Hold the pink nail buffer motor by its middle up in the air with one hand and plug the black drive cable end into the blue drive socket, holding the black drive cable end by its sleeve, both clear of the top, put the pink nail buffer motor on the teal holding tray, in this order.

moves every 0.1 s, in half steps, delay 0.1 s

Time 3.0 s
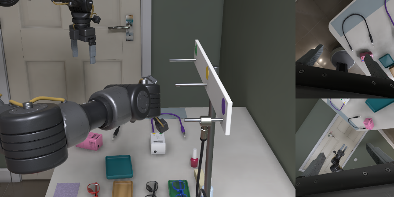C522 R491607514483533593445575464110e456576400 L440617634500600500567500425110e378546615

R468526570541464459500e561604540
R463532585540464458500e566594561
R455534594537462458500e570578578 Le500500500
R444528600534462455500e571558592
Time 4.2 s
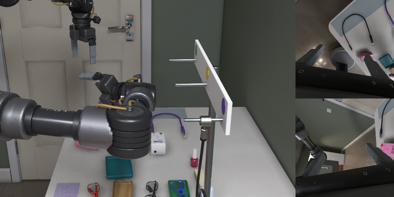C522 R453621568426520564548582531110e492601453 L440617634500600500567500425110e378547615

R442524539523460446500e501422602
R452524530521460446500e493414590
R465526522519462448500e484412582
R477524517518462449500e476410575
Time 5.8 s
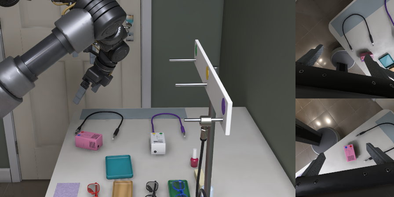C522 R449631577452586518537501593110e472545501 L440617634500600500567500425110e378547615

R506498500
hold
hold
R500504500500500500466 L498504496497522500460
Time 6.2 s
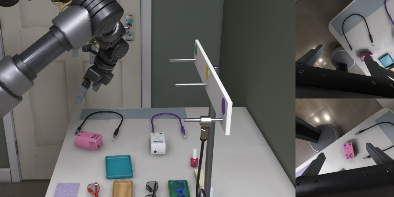C522 R450631577453587518536500593110e471544501 L440617634500600500567500425110e378547615

R499508502 L497508492496548499460
R499516502e510516504 L498514487494578498460
R499520502e516522503 L498520485491598498460
R500520500e514522502 L497524482490610496460e494500510
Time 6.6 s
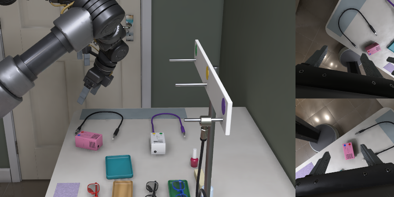C522 R449633577453587518536500593076e472545502 L440619632500600497532497405081e377546616

R500520500e511520502 L496524480490610494462e495508514
R500520500e510522504 L496524480489610491500e497510519
R499520502e512520505 L495526482489610491500e497508513
R499520502e512520505 L496526483489612488500e497508513
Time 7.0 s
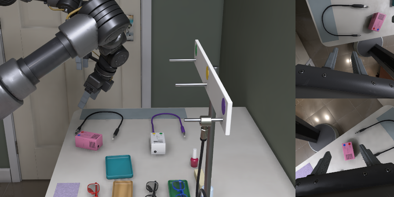C522 R449638577453587518536500593076e475550502 L439624628499599489456490411036e375546618

R499522502e512522505 L496528480489612485500e497512516
R500522500e510522504 L499528480488610484500e495512517
R500520500e510522504 L497530482489608482500e497514516
R499520502e510522504 L496530483489608479500e498516517
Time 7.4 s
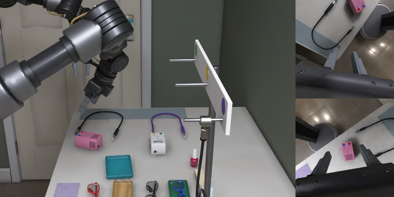C522 R449643578453587518536500593076e478555503 L438631624498598482402494480036e375549622

R499520502e510522504 L495532482487610478500e498516517
R498520499e510522504 L496532480489610477500e500516516
R500520500e510522504 L496534480488608474500e500520516
R500522500 L497534482487606472500e500522518
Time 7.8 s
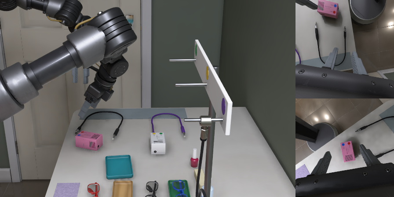C522 R449646578453587518536500593076e479558504 L437637621497597476412508547036e375552624

R499520502 L496534483487606472500e498522517
R499520502 L496536480487606470500e502524515
R499522502 L496536480487606467500e501526517
R500520500 L497536482486606464500e501528517
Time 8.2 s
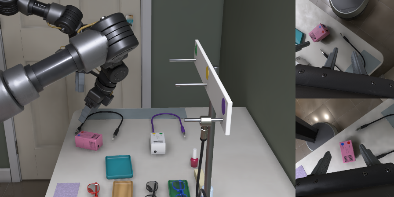C522 R449651578453587518536500593076e481562505 L437644617496595469471528592036e375556627

R500520500 L496538483486604464500e502528515
R498520499 L496540483485604463500e504530514
R499520502 L497540482485604460500e504532514
R499522502 L496542480486604458500e502534515
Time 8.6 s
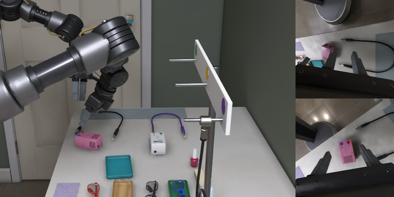C522 R449656578453587518536500593076e481565506 L436653613495592462556534575036e376564631

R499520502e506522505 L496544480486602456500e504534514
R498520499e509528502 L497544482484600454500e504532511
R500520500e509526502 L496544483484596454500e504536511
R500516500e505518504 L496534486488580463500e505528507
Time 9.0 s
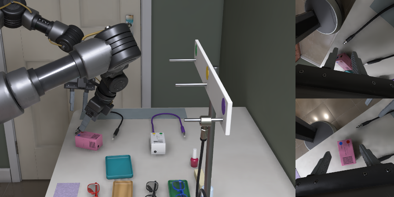C522 R449659578453587518536500593076e482569507 L435661609494590456596517522036e377569633

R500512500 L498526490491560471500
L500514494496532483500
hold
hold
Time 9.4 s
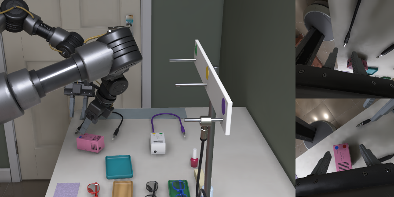C522 R449662578453587518536500593076e483571507 L435666608494588454599500486036e378573634

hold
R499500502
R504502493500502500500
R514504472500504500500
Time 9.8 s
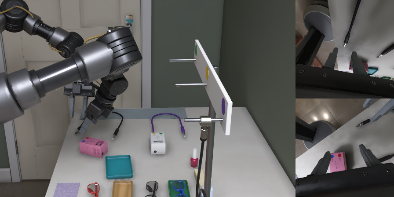C522 R449662578453587518536500593076e483571507 L435666608494588454599500486036e378573634

R524508452499508502500
R529508443499508502500e524512439
R525508450498508499500e523520443
R514506472
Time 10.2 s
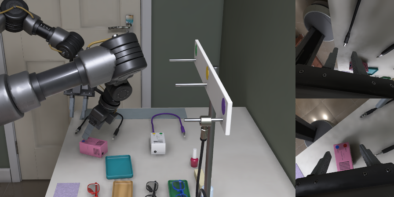C522 R454663569454586520541500591076e486572499 L435666607494588454599500486036e378573634

R504502493
hold
hold
R501514498 L500514500
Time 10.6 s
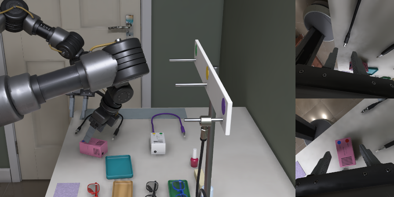C522 R455664567455587520542500591076e488574494 L435666608494588454599500486036e378573634

R501528498502500501500 L500530497
R500544500 L500548497
R500550500 L500556500497502500500
R500542500500502500500 L500548500
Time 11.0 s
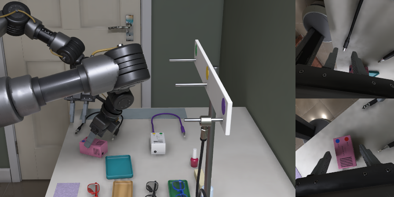C522 R455670567454586521542500591076e489578495 L435673607493588454599500486036e379577634

R500526500 L500528500500500500500
R498512499 L498512499
hold
R500500500
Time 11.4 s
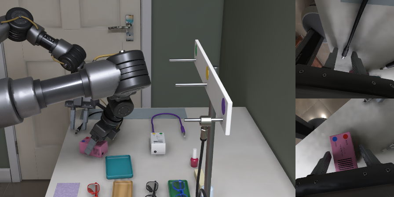C522 R455675567454586521543500591076e489582496 L435679607493588453599500486036e381582634

hold
R500500500500500500460 L502498501500500500464
R500500500500500500460 L500498500
R500498500500500500460
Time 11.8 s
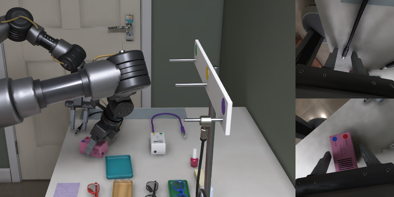C522 R455675567454586521543500591072e489582496 L435678607493588453599500486036e381582634

R500500500500500500460
R500500500500500500460
R500500500500500500490
R500496500500500500490 L500498500
R500482500500500500490 L500486500
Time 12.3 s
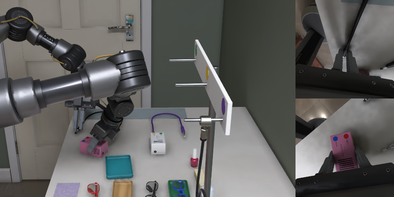C522 R455675567454586521543500591049e489582496 L435678607493588453599500486010e380582634

R500462500 L501468498
R498444493497510503500 L505448488501498493500
R498434487493524508500 L511434475502494486500
R499442483492538512500 L523436456501488477500
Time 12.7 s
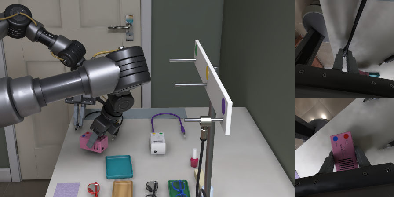C522 R455669566454586522545501589049e489578494 L435673607495588453599499486010e379578634

R499458477490546515500e510492437 L534446440501482469500
R500472473488552516500e510502434 L542450428499480462500
R500476473487554518500e509506436 L542450428500480460500
R501480472487556518500e506510436 L539450428500480460500
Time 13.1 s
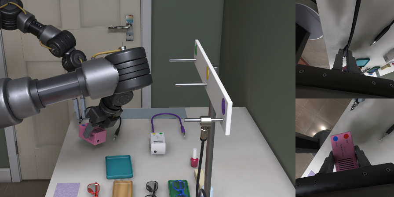C522 R455659562455584530570512571049e491576482 L441661595518587455598478497010e371572639

R501480472487556518500e504508435 L538454430502482462500
R501480472487556518500e502508438 L529466437501486472500
R503480473487554518500e500504439 L519478445500492484500
R501484477490546515500e498504451 L510490458
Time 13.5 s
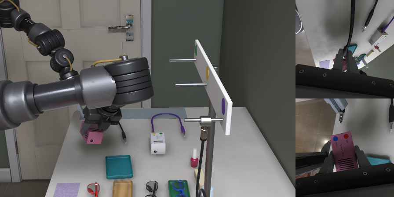C522 R455655556458581541589527537049e492578468 L449652581544580459589455509010e369570640

R500488484492532512500e498502466 L505498473500500497500
R501494493496518507500e498502485 L501500487
R501498498
hold
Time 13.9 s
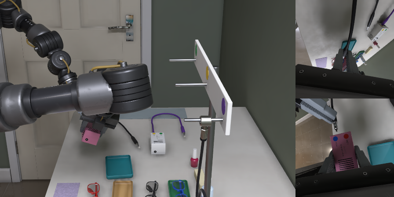C522 R455653553462580546592537511049e491579461 L450651575547578460587452510010e372570638

hold
hold
L501500493499498507500
L501498487495496514500
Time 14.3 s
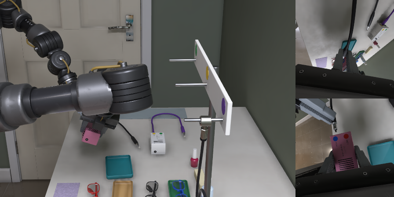C522 R455653553462580546592537511049e491579461 L450651574547578460588453510010e372570638

L502498483496496520500
L503498481497498519500
L503500481497500519500
L503500481497500519500
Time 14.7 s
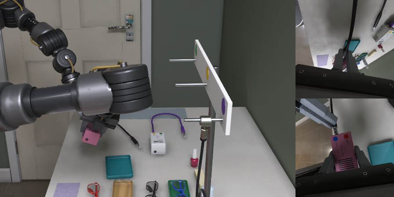C522 R456653553462580546592537511049e491579461 L451651570536583458593467513010e377569632

L502500483498500520500
R497498500500500500500 L503498481498500517500
L503498476498500511500
L504498474
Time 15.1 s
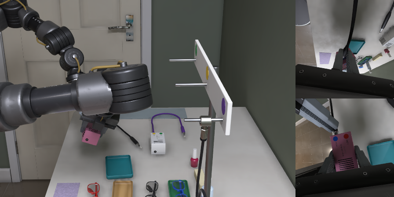C522 R456653552462580546592537511049e491579461 L451651568526587457597478513010e381568628

L504498471
L504496469497502497500
R498496509 L504496474
hold
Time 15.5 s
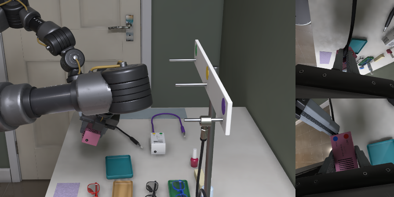C522 R456653551462581545592537511049e491579460 L451651565524588458597479513010e383567625

L501496496
L499498504
L498498509
L498498511
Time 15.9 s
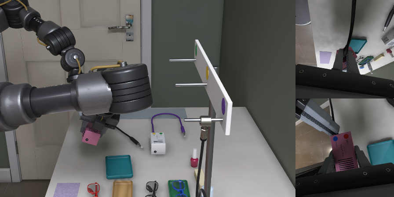C522 R456653552462581546592537511049e491578460 L451651565525587457597479513010e383567625

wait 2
L500500503
hold
L499500504500500500524
hold
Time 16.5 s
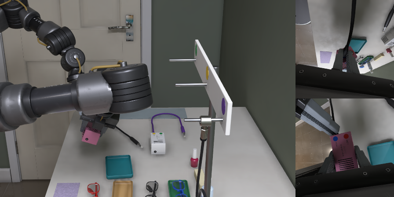C522 R456653553462580546592537511049e491579461 L451651566525587456597479513010e382568627

hold
hold
hold
hold
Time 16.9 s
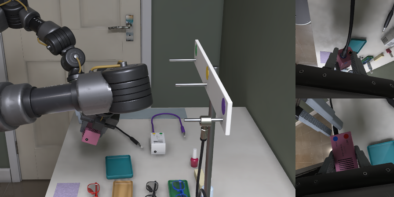C522 R455653553462580546592537511049e491579461 L451651567525587456597479513034e382568627

L499498502
L496490507
L492478515
L485462526
R501498498501500498500 L477450533
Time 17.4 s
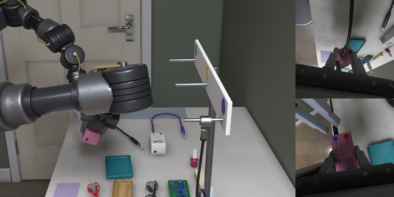C522 R456653553462580546592537511049e491579461 L450647570525587456597479513034e379565629

R516502490502500491500 L464442532
R538508481504500480500 L452440530
R564514466506502468500 L445440529
R581518457506502460500 L443442525500500500500
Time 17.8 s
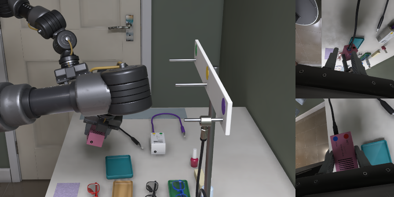C522 R461654550470583548595528512049e491579458 L442636576525586456597478513034e371559633

R582528455506502460500e490506454 L452452519
R571538464505500464500 L465466512
R547550477504500477500 L482482508
R522558490
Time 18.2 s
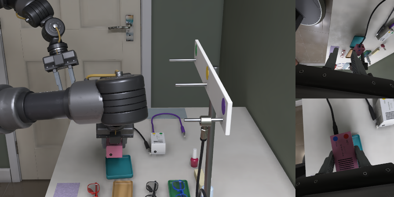C522 R477663541494586551599500512049e489582448 L433627580525586457597478513034e359552638

R505558497500500497500
R501550498 L500502500
R498534499
R498518499
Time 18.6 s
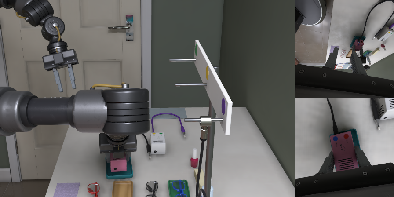C522 R478673541495586550599499512049e490587449 L434627580525586456597479513034e359552638

R500508500
hold
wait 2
R500502500501500498519
hold
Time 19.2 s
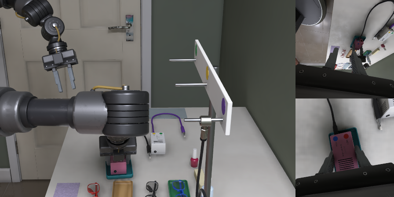C522 R478674541495586550599499512049e490589450 L433627580525586456597478513034e359552638

hold
hold
hold
hold
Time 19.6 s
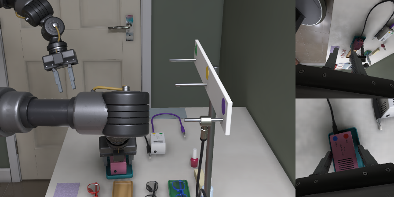C522 R478675541495586551599499512068e490589450 L433627580525586456597479513034e359552638

R499492502
R499478502
R498458499
R495440496e492462488
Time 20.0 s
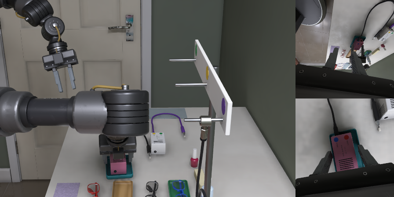C522 R478670541495586551599499512068e490587449 L433627580525586456597479513034e359552638

R488424489
R478416483
R473424479
R476440482
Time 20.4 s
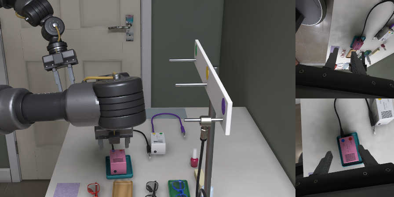C522 R475656538495586551599498512068e488580445 L433627580525586456597479513034e359552638

R485462487499500502500
hold
R498496499
hold
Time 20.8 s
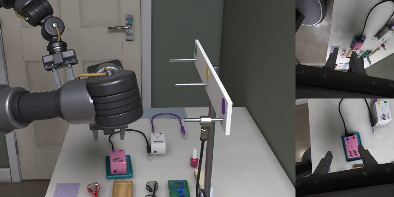C522 R472649536495586551599499511068e486577441 L433627580525586456597479513034e359552638

hold
hold
hold
hold
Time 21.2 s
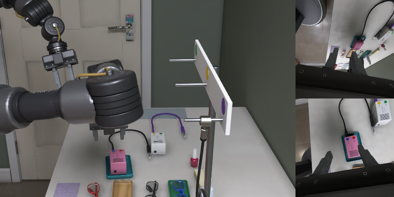C522 R472649536495586551599499511068e486576441 L433627580525586456597479513034e359552638

hold
hold
hold
hold
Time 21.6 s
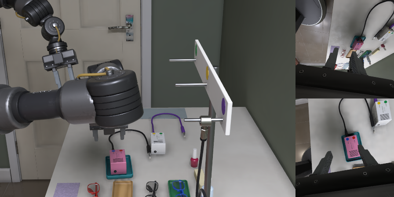C522 R472649536495586551599499511068e486576441 L433627580525586456597479513034e359552638

done
